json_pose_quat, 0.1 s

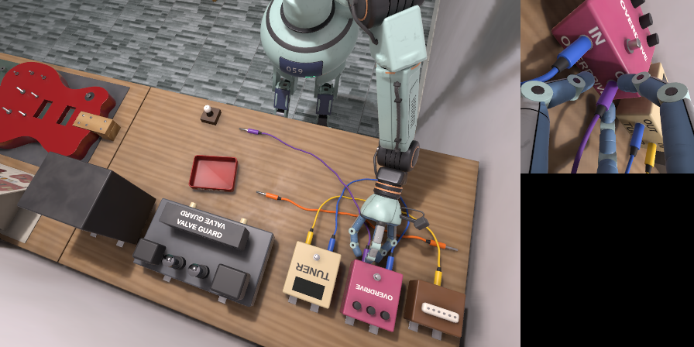R 640 271 39, 90 -8 -43, 14 -89 44, 30, tips 0 -24 147, 17 11 146, -21 13 147. Base. Camera 756 121 811, -33 -19 -93, -23 97 -12
{"arm": {"position": [0.640, 0.271, 0.039], "rotation": [0.157, 0.826, 0.180, 0.510], "gripper": 0.030, "thumb": [0.000, -0.024, 0.147], "index": [0.017, 0.011, 0.146], "middle": [-0.021, 0.013, 0.147]}, "base": [0.000, 0.000, 0.000]}

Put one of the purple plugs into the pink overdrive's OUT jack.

{"arm": {"position": [0.640, 0.271, 0.038], "gripper": 0.031, "thumb": [0.000, -0.025, 0.146], "index": [0.022, 0.011, 0.148], "middle": [-0.019, 0.012, 0.147]}}
